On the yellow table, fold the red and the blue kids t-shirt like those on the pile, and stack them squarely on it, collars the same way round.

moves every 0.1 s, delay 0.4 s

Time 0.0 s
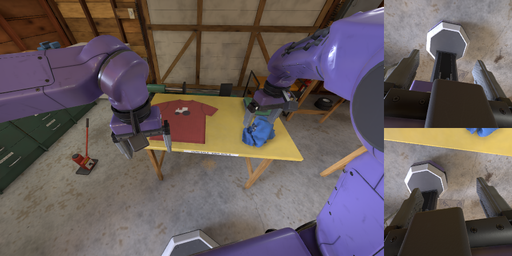C546 R562587340500600500598500521094e538510262 L470577301500600500598500521094e400526255 E488545

hold
B503500500
B511500500
B522500500
B533500500
B543500500
B552500500
B559500499
B564500499
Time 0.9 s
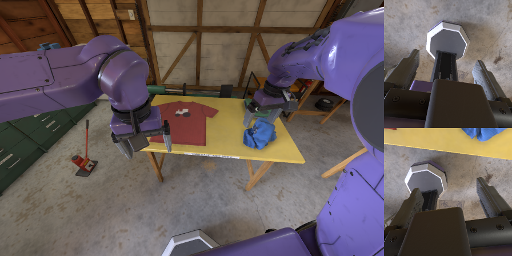C545 R562587340500600501598500521094e538510263 L470577301500600501598500521094e399526256 E488545

B567500499
B569500500
B568500500
B566500500
B561500500
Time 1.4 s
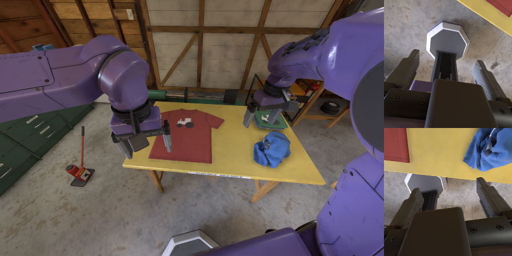C546 R562587340500600501598500521094e539510259 L470577301500600500598500521094e400526251 E488545

B556500500
B548500499
B539500499
B528500500
B517500500
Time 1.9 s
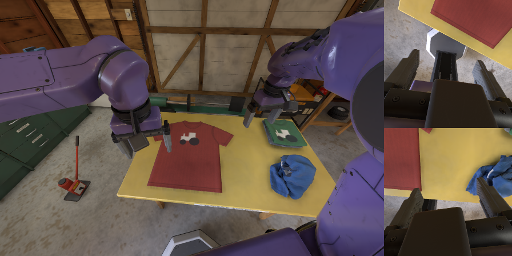C546 R562587340500600500598500521094e538510262 L470577301500600500598500521094e400525254 E488545

B507500498
B501500489
B499500472
R502500499 B500500454
L502500502 B500500441
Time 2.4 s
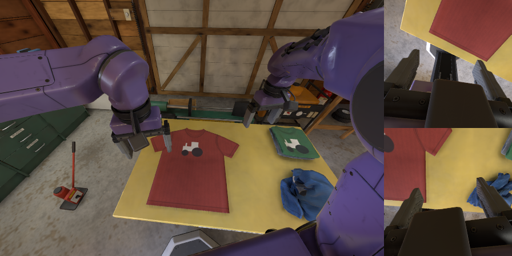C546 R562587340500600500598500521094e538510262 L470577301500600500598500521094e400525254 E488545

B500500436
L502500500 B500500437
R500499498 B500500445
B500500459
L498500500 B500500477
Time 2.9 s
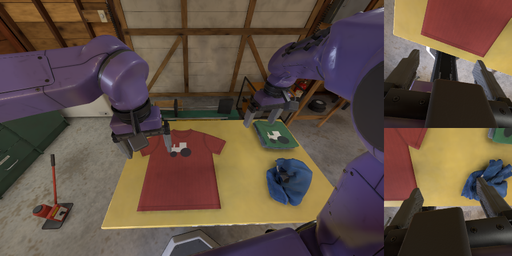C546 R562587340500600500598500521094e538510262 L470577301500600500598500521094e400525254 E488545

R498500501
L497500500
R498499500
hold
hold
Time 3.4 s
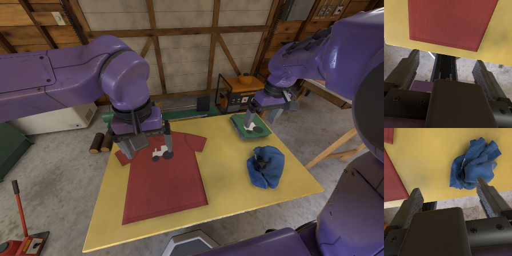C546 R562587340500600501598500521094e538510262 L470577301500600500598500521094e399525255 E488545

hold
hold
hold
E502507
E508526
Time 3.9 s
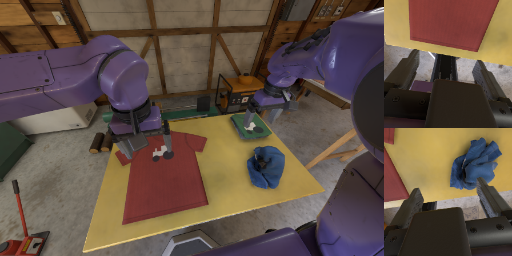C546 R562587340500600500598500521094e538510262 L469577301500600500598500521094e399526255 E488545

E515547
E517554
E513540
hold
hold
hold
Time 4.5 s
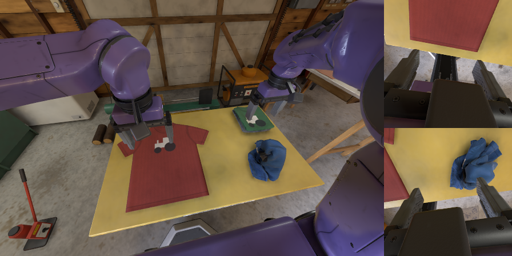C552 R566584339500600500598500517094e539507262 L472575303500600500598500517094e400523259 E490552

hold
hold
hold
hold
L500501502501500500500
L500502508502499499500
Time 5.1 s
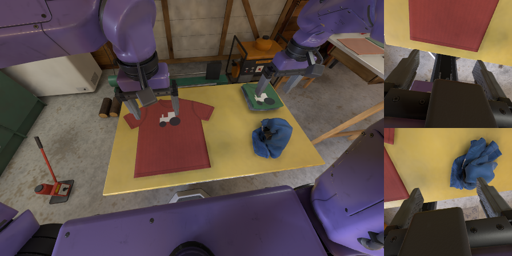C558 R570582338500600500599500514094e540505262 L475573305500600500599500514094e402521264 E492558

L499505517505497499500
L498507528507495498500
L497510539511493497500
L495512548513492496500
L493513557517491496500
L491513566520491495500e499509509
L489511573523491495500e498509509
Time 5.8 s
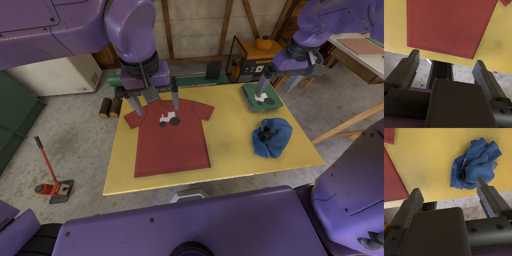C558 R570582338500600501599500514094e540505262 L474575315502600509598496519094e401523266 E492558

L486508578526492494500e498510510
L484501582529495495500e496511510
L482494583533498495500e496512508
L482484581536502496500e495511507
L484476575537506498500e495510505
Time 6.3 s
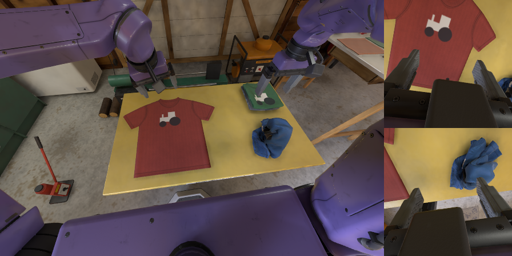C558 R570582338500600501599500514094e540505262 L471580341506594535594484529094e401526270 E492558

L488469568537511500500e495510505
L493468558536516502500e495510504
L499470546534521505500e494510504
L504478532530526508500e494510504
L510489519525530511500e494511504
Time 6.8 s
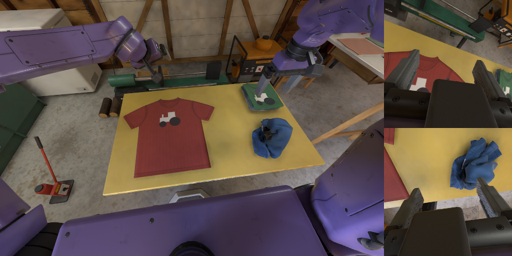C558 R570582338500600501599500514094e540505262 L463575377512564576593466514094e400531274 E492558

L515501506520533513500e495512505
L520514495514535516500
L521527485507536518500e498512507
L520536478502536520500e501512509
L516543473497535523500e503512511
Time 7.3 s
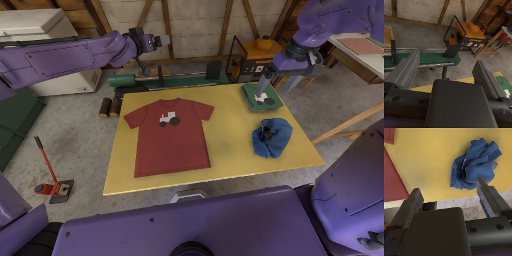C558 R570582338500600500599500514094e540505262 L464565394540527588592480465094e398535276 E492558

L511547470493533525500e506512512
L504549470490529526500e508512513
L495549472489525527500e510512513
L486547475488522529500e511512513
L477544478488518530500e511512513
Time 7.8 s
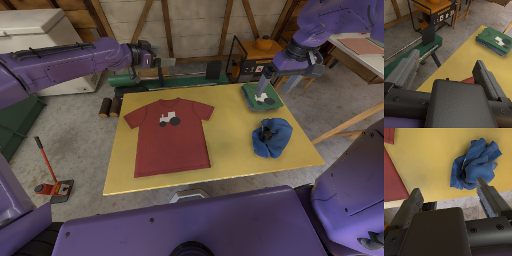C558 R570582338500600501599500514094e541505262 L473582385573543553555509417094e398542281 E492558

L470539483488513530500e511512513
L464534487489510529500e510512511
L460529490490507528500e510511511
L459524493491505527500e510510509
L460518495493502525500e509508509
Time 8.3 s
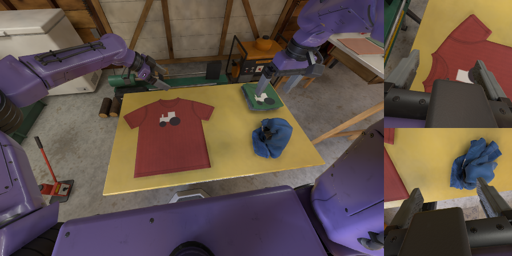C558 R570582338500600501599500514094e540505262 L468601374560577522523509403094e402546285 E492558

L463512497494501523500e508508507
L467509498495500520500e506508505
L472506499496500517500e507506505
L477504499497500513500e504505503
L483501499498500510500e503503502
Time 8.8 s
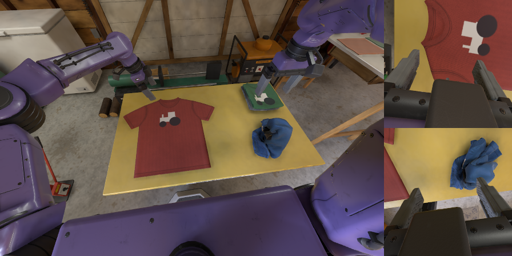C558 R570582338500600500599500514094e540505262 L448613371521598504513502401094e406552290 E492558

L490500499499500506500
L495500500
hold
L500500500
hold
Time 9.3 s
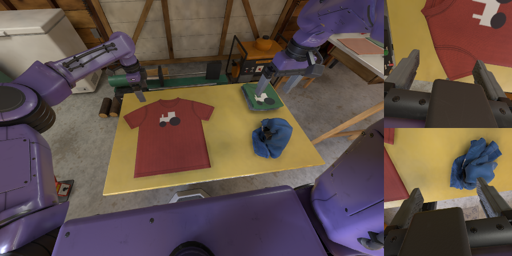C558 R570582338500600500599500514094e540505262 L438615370501600500513500401094e408554292 E492558

hold
R488505506500493500496
R476510513500486500493
R468515518500480500500
R467515519500479500496
R467515519500479500500
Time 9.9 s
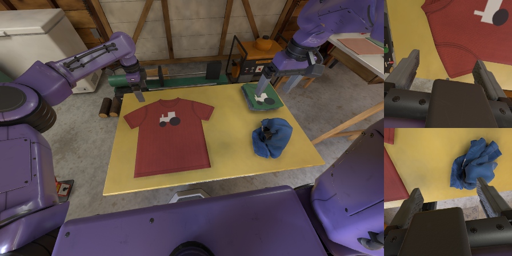C558 R570582338500600500599500514094e540505262 L437615370500600500513500401094e408554292 E492558

R467515518500480500496e503504515
R467515518500480500500e510503516
R467514518500480501497e511503517
R467514518500480501500e505506518
R467515518501480500496
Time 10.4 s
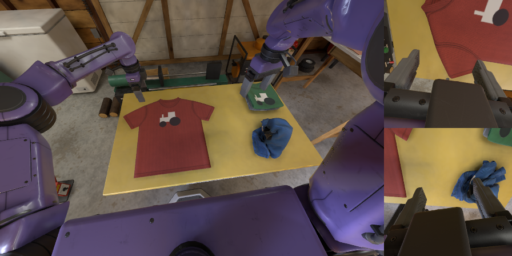C558 R556589346500600500590500543079e540507267 L437615370500600500513500401094e408554292 E492558

R466515518501480500500
R466515518501480500496
R467514519500480501500
R468515519500480501497
R468515518500479500500
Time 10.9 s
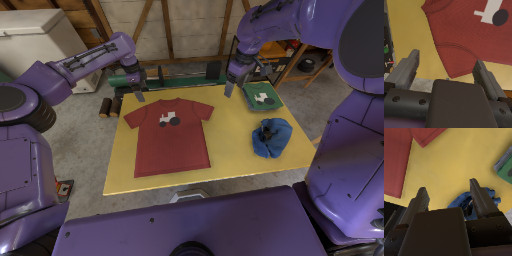C558 R540596354500600500572500570072e542509275 L437615370500600500513500401094e408554292 E492558

R467515518500480500496
R466515518500480500500
R466515518500480500496e498520523
R467515518501480501500e499521523
R468514519501480501497
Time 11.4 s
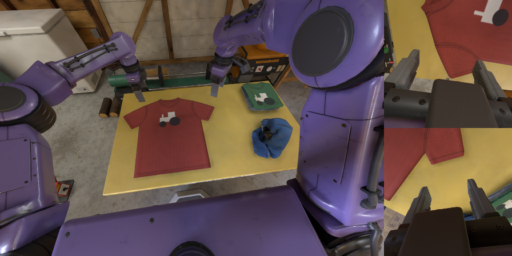C558 R525603362500600500546500589061e539516285 L437615370500600500513500401094e408554292 E492558

R468514519501480501500
R467515518500479500496
R466515518500479500500
R469514517500481500500
R479510512501487500500
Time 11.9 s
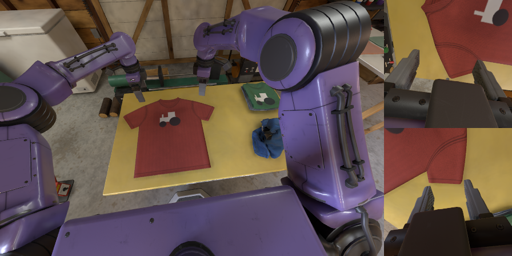C558 R510609371500600500515500599054e537526295 L437615370500600500513500401094e408554292 E492558

R490505505
hold
hold
hold
R499517507 L498518507500500500483
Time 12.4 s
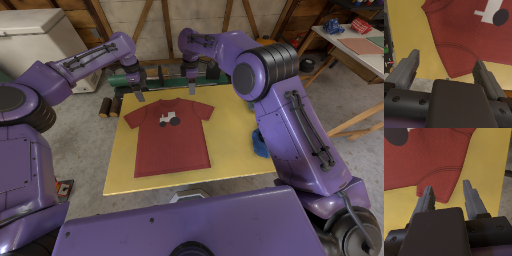C558 R497615378501600499487501599050e532541304 L437615370500600500513500401094e408554292 E492558

R497535514 L497535513500500500465
R496547516 L496547516
R496545515 L497545515500500501491
R497539509 L498539509
R499534503 L499534503
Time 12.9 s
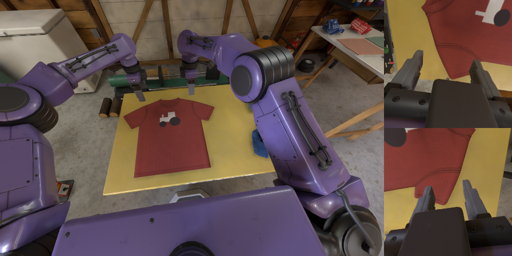C558 R497618379501600500487500599050e532542305 L437618372500600500513500401067e408555293 E492558

R500530500 L500529500501500500500e501518503
R500526500 L499526500
R499520501 L499519501
R500513501 L499514501
R500508500 L501508500
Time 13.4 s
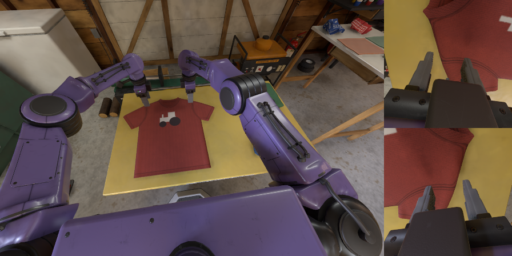C558 R496637384501600500487500599050e530560310 L436637376500600499513500401050e414565297 E492558

R501505499 L501505499
hold
hold
hold
hold
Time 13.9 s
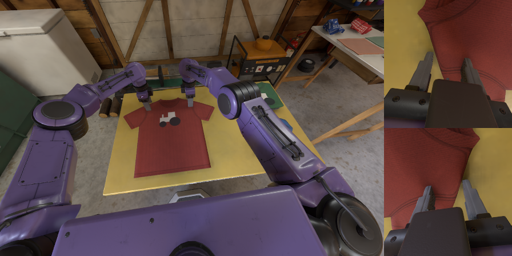C558 R495644384500600500487500599050e530565311 L436645376500600500513500401050e415571297 E492558

R500503500500500500493 L500501500500500500493
hold
hold
hold
R500503501500500500494 L500502501500500500494
hold
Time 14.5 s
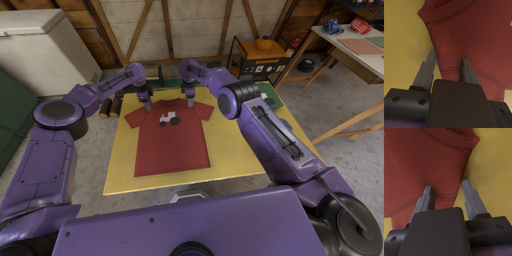C558 R495645384500600500487500599043e530566312 L436645376500600500513500401043e415571298 E492558

hold
hold
R500502501500500500493 L499501501500500500493
hold
R500503501500500500494 L499502501500500500494
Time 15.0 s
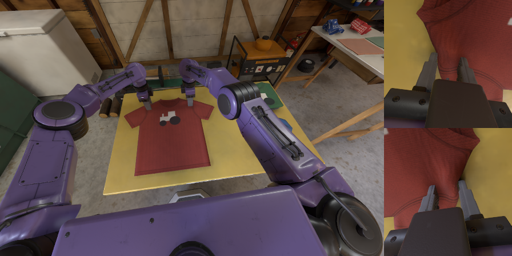C558 R495645384500600500487500599037e530566312 L436645376500600500513500401037e415571298 E492558

hold
R500503501500500500493 L500502501500500500494
hold
R500503501500500500494 L500502501500500500493
hold
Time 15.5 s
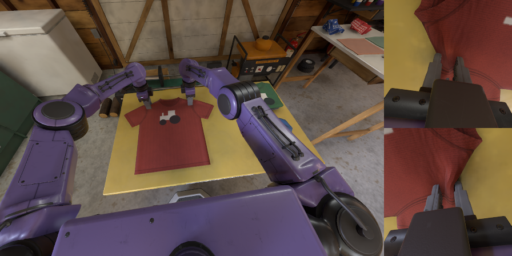C558 R495645384500600500487500599024e530566312 L436645376500600500513500401024e415571298 E492558

R501503501500500500494 L500502501500500500494
R501503501500500500494 L500502501500500500494
hold
hold
hold
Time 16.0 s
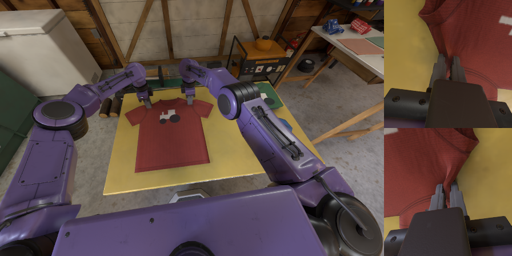C558 R495645384500600500487500599004e530566312 L436645376500600500513500401005e415571298 E492558

L499502501500500500490
hold
hold
hold
hold
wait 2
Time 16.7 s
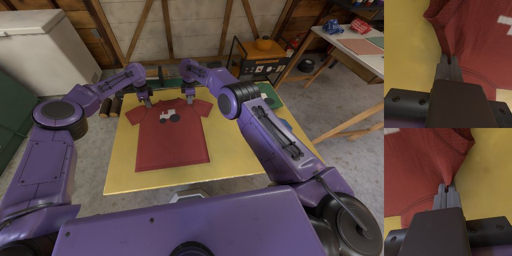C558 R495645384500600500487500599004e530566312 L436645377500600500513500401004e415571298 E492558

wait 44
R500494501 L500493501
R500486501 L500485501
R500479501 L500478500
R501476499 L500476499
R500475499 L500475499
R500475500 L500476500
R500477500 L500477500
R500478500 L500478500
R500485499 L500485499
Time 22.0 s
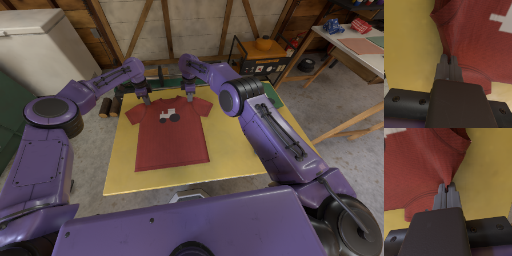C558 R495638384500600500487500599004e530562311 L436638376500600500513500401004e414567297 E492558

L500493499
L500499500
hold
hold
hold
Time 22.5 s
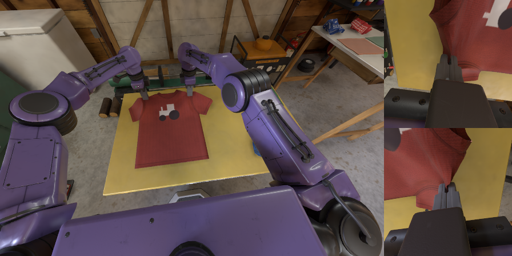C558 R495628384500600500487500599004e531556310 L436628376500600500513500401004e413562296 E492558

hold
hold
hold
R501486501504500500500 L501486501503500501500e494494496
R502471503508500501500 L502471502507500501500
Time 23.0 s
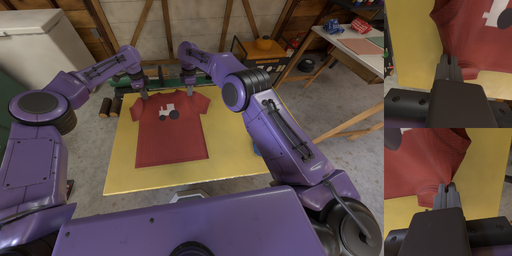C558 R495628384500600500487500599004e531556310 L436628376500600500513500401004e413562296 E492558

R503459504511500501500 L502459503510500502500
R504458502511500502500 L502458503511500501500
R504459503510500502500 L503459504511500501500
R504460505510500501500 L504461505511500501500
R503460506510500501500e507473485 L504460506510500501500e493482490
R504460506510500501500 L504460505510500501500e495484491
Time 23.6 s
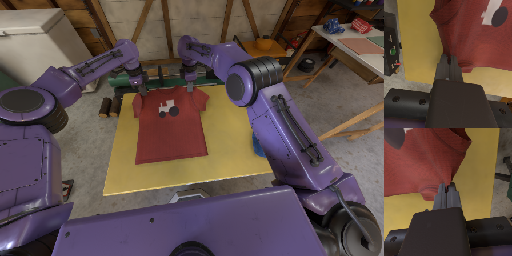C558 R496620385499600507487493599004e531546306 L436620377499600507512507401004e410557293 E492558

R505459505510500501500 L504459505511500502500e496484491
R505460505511500501500 L505460505511500502500
R505460506511500502500 L505460506511500502500
R505460506511500502500 L506459506512500501500
R506459507512500502500 L506459507512500501500
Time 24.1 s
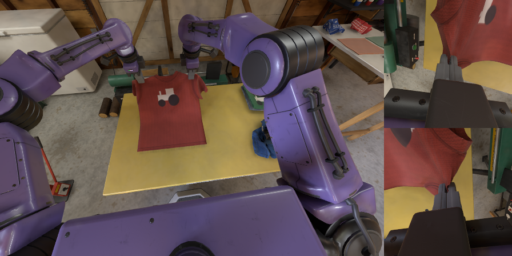C558 R498601387497597524487476596004e534532299 L438601379498597524512524404004e407547289 E492558

R507459507512500501500 L507459508512500501500e501486492
R508458508512500501500 L507459508512500502500e502488494
R508459509512500501500 L508459509513500502500e503488494
R508459510512500502500 L508459509513500502500e505488494
R508460510512500502500 L508460510513500502500e506489495
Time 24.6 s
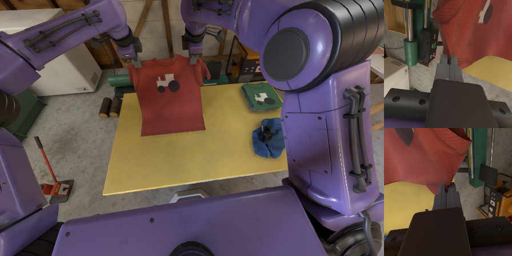C558 R500581390494590542488457590004e537520290 L441581382495591542511542410004e407538284 E492558

R508460511513500502500 L508460511513500501500
R507461512513500501500 L507461512513500502500
R506462515515500501500 L506461515514500502500
R505463518516500502500 L505462518516500502500
R505463523518500503500 L505463523518500502500
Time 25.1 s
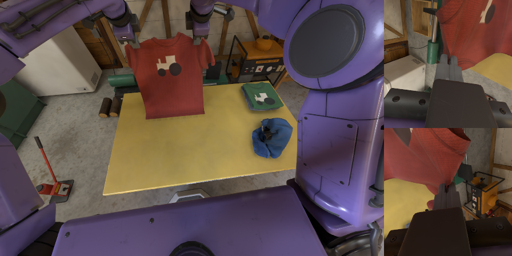C558 R503564394492582557489443581004e539516285 L444564386493582557510558419004e408534282 E492558

R504466525518500503500 L504466525519500502500e508499503
R502477518513500502500 L502477518513500502500
L501490509507500501500
R499497502
hold
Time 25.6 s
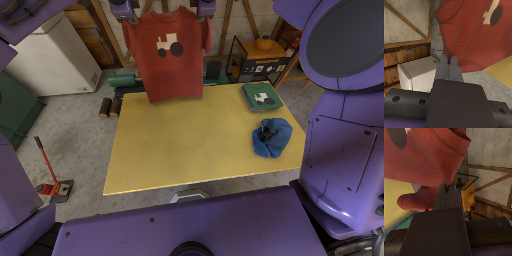C558 R506547401490566574491425566004e540513281 L447546393491567574508575434004e413530281 E492558

hold
hold
hold
hold
hold
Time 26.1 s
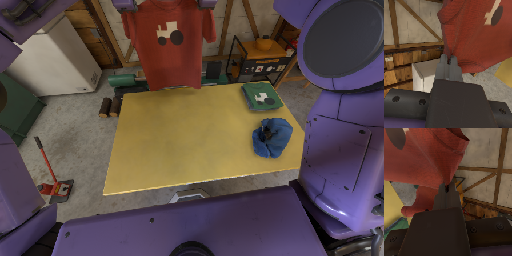C558 R507541406489557581493418557004e540514282 L447541398490557581507582443004e414530282 E492558

hold
hold
hold
hold
hold
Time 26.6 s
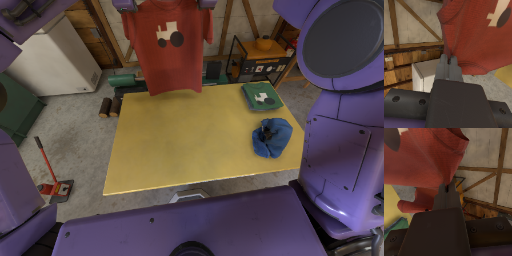C558 R506541406489557581493418557004e539514282 L447541398490557581507582443004e414530282 E492558

hold
hold
hold
hold
hold
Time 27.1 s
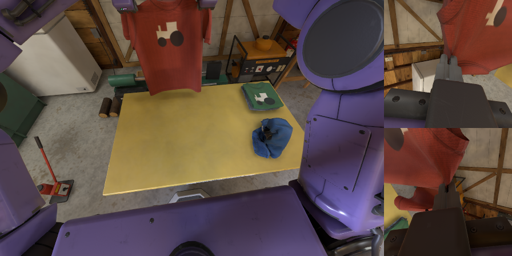C558 R506541406489557581493418557004e539514282 L447541398490557581507582443004e414530282 E492558

hold
hold
hold
hold
hold
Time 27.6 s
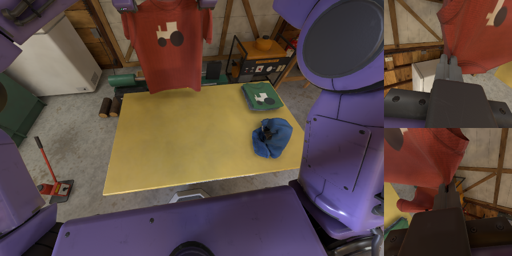C558 R506541406489557581493418557004e539514282 L447541398490557581507582443004e414530282 E492558

hold
hold
hold
hold
hold
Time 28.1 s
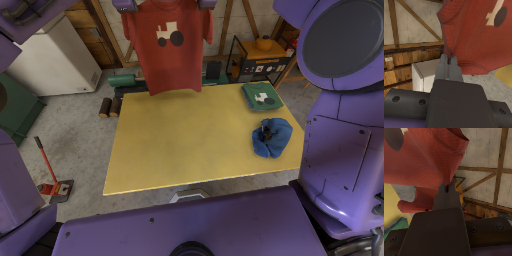C558 R506541406489557581493418557004e539514282 L447541398490557581507582443004e414530282 E492558

hold
hold
hold
hold
hold
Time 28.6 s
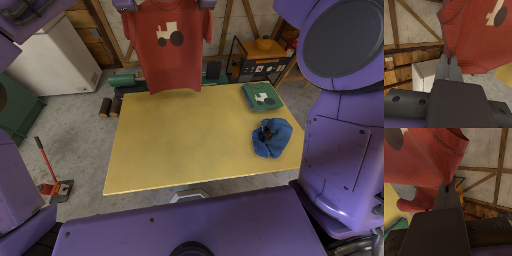C558 R506541406489557581493418557004e539514282 L447541398490557581507582443004e414530282 E492558

hold
hold
hold
hold
hold
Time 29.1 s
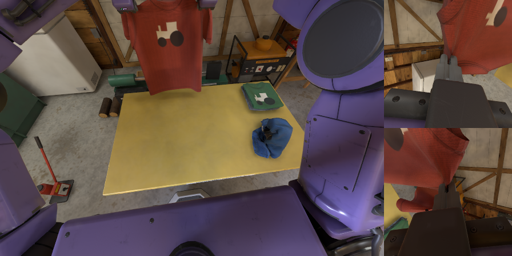C558 R506541406489557581493418557004e539514282 L447541398490557581507582443004e414530282 E492558

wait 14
L500500500
R500501500e497496499 Le498497500
Re497491499 Le497493500
Re497487499 Le495489500
Re498484499 Le494487500
Re497482499 Le494485500
Re496480499 Le493483500
Re496478500 Le493481500
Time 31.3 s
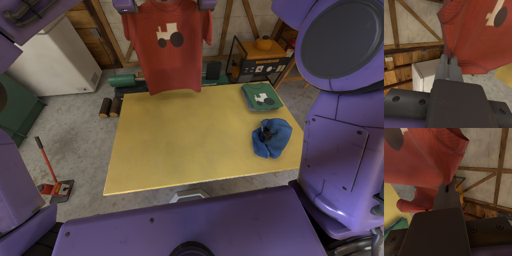C558 R506542406489557581493418557004e539514281 L447542398490557581507582443004e414530282 E492558

Re496477500 Le493480501
Re495477501 L500501500e494480501
Re495478501 Le495480501
Re495479502 Le495481501
Re495480502 Le496482501
